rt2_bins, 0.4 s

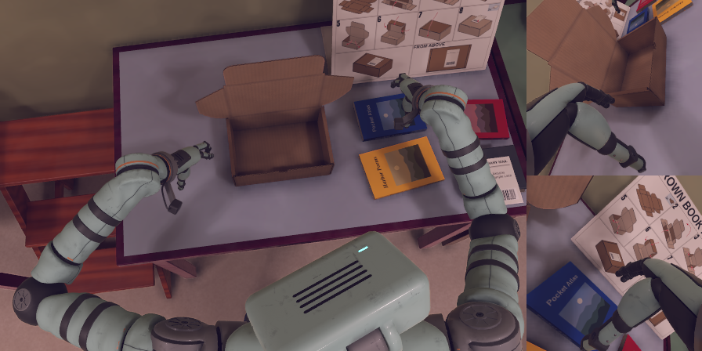R 619 -230 110, 2 0 -100, 99 13 2, 81, tips 13 -15 101, 18 92 102, 3 93 103. L 464 256 136, 1 -1 -100, -76 65 -2, 81, tips 12 10 103, 17 -87 105, 4 -90 105. Base. Camera 135 84 1084, 31 2 -95, -3 -100 -3

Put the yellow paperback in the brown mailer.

0 114 116 118 125 116 177 3 128 136 130 128 123 130 128 123 129 146 62 125 129 114 120 33 128 125 128 128 131 128 128 133 128 128 128 128
